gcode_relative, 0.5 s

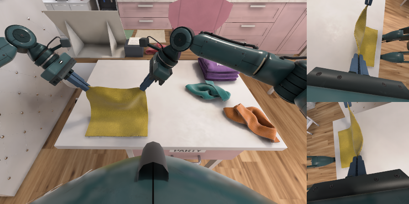R 480 36 951, -5 57 -82, 100 1 -5, 2. L 480 253 950, -5 -58 -81, -100 0 6, 3. Base. Head 0 49. Camera 108 0 1289, 66 0 -75, 0 -100 0

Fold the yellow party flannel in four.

T1 G91 G1 X21.5 Y1.0 Z-23.0 A0.0 B0.0 C0.0 S1.2
T2 G91 G1 X20.4 Y0.2 Z-23.8 A0.0 B0.0 C0.0 S0.0
